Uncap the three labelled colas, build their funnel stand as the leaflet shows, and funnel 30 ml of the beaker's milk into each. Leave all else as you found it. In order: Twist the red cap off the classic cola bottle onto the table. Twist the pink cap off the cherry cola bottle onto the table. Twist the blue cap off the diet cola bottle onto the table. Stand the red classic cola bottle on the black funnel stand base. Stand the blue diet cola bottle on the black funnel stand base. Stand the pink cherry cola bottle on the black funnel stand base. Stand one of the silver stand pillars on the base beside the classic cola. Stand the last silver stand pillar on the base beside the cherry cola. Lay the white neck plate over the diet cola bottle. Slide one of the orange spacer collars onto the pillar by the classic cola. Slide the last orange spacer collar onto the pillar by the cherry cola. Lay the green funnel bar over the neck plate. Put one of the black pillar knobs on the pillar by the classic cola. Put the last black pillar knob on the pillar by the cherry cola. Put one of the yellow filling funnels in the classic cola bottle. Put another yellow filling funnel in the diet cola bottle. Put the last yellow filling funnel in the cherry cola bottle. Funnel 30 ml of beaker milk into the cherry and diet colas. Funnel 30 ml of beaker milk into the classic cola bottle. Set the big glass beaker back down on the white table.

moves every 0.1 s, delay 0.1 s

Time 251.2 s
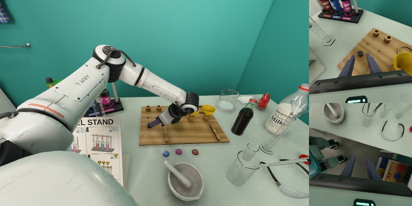C535 R585583249497598520599500516042e608513163 L498615373451576543566500575046e465527342 E544535

L498503501
L495506504
L492512507500499500500
L489517509
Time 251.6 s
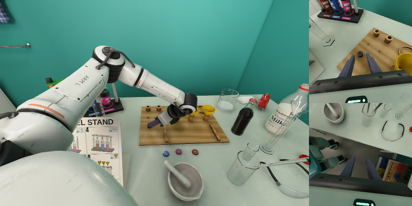C535 R585583249497598520599500516042e608513163 L496618374451576542566500575046e464529342 E544535

L489517509e489516503
L491514508e491513502
L493510506500500499500e494505501
L497505503e497503501
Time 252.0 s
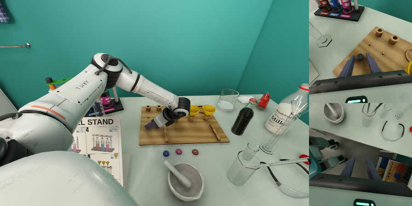C535 R585583249497598520599500516042e608513163 L492624378451577542566500576046e461533343 E544535

hold
hold
hold
L500499500500500500467
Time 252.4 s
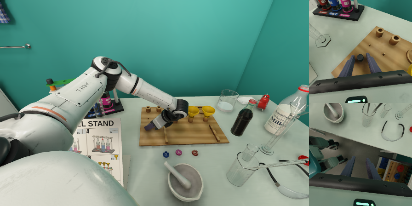C535 R585584249497598520599500516042e608514163 L492626378452577542566500576046e461535343 E544535

hold
L500500500
hold
hold
